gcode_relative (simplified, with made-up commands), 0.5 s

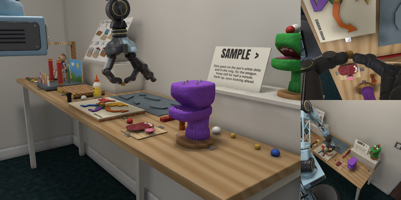R 438 298 141, 5 0 -100, 100 7 5, 8, tips 0 -18 158, 30 116 164, 0 13 160, -30 115 164. Camera 186 -746 313, 32 92 -22, 94 -33 -1

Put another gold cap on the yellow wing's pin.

G91 G1 X-34.9 Y115.5 Z-51.7 A-0.3 B0.5 C2.5 S5.6
